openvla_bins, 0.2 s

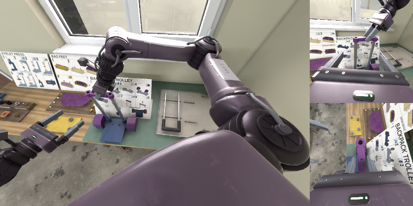R -269 -44 500, -57 43 70, 9 -81 58, 33. L -352 64 426, 39 -60 70, 92 32 -23, 110. Base. Head -30 54. Camera 711, 0 -58 -81

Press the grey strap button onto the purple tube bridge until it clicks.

135 120 117 128 128 128 77 128 128 128 128 128 128 255 128 128 128 128 128
